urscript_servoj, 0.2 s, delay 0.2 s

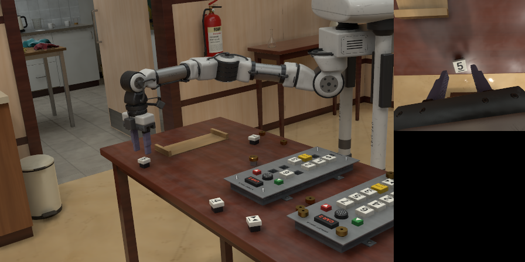R joints 12 102 -100 49 -74 91 -5, 900 145 64, -1 0 -100, -66 75 1, 48. Torso joints 570. Base. Camera 781 1646 585, -4 -95 -30, -99 7 -8
servoj([0.2128, 1.7879, -1.7389, 0.8595, -1.2891, 1.5942, -0.0863])
rq_move(144)
set_torso([0.570])
set_base([0.000, 0.000, 0.0000])

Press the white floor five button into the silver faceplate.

servoj([0.2185, 1.7657, -1.7482, 0.8798, -1.2994, 1.5678, -0.0767])
set_base([0.000, 0.000, 0.0002])
